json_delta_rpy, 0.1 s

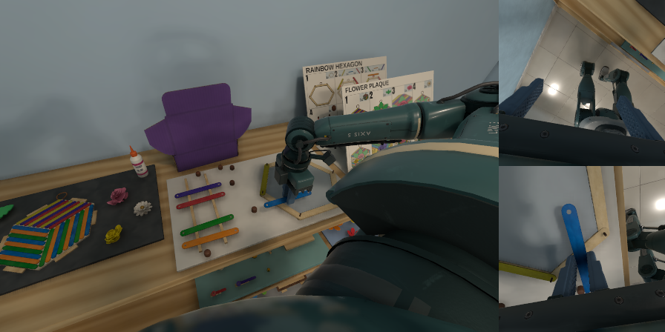R 305 -388 63, 0 1 -100, -93 36 0, 17. L 275 220 332, 0 0 -100, 0 -100 0, 110. Base. Head -41 42. Camera 92 -55 524, 56 -49 -67, -66 -75 0

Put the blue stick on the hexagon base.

{"right": {"position": {"x": -11.5, "y": -16.3, "z": -1.8}, "grip": 0.10}}
